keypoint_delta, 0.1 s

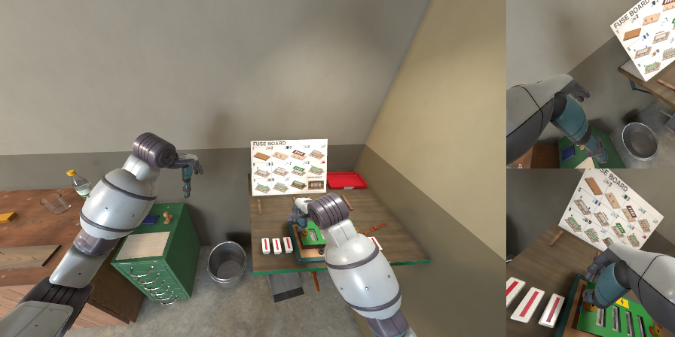R 191 604 418, 0 100 -1, 4 1 100, 23, tips 22 38 152, 34 81 155, 9 82 154. L -251 474 531, 0 100 0, -8 0 -100, 119, tips 21 13 152, 30 -130 154, 6 -130 154. Base. Camera 684, 0 61 80, 100 0 0

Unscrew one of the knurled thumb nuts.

R503500475499500497499500506t500496501i500500500m500500500 L500499499501500501501500501 B500500500
